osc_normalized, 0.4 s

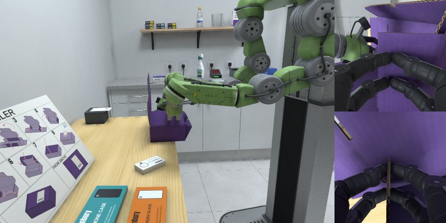R 520 -310 24, 31 -20 -93, 52 85 -1, 0, tips 18 -7 145, 18 5 145, -18 3 144, -18 -8 145. L 487 -105 131, -12 -83 -54, 7 54 -84, 0, tips 18 9 143, 18 -6 142, -18 -8 142, -18 8 142. Base. Camera 707 860 404, -19 -95 -26, -98 21 -4

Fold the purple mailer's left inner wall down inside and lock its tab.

[0.000, 0.000, 0.000, 0.000, 0.000, 0.000, 1.00, 0.000, 0.000, 0.000, 0.000, 0.000, 0.000, 0.000, 0.000, 0.000, 0.000, 0.000, 0.000, 0.002, 0.036, -0.048, 0.356, -0.055, -0.006, 0.50, 0.000, 0.046, 0.006, 0.000, -0.021, 0.001, 0.000, -0.022, 0.001, 0.000, 0.036, 0.005, 0.000, 0.000, 0.000]
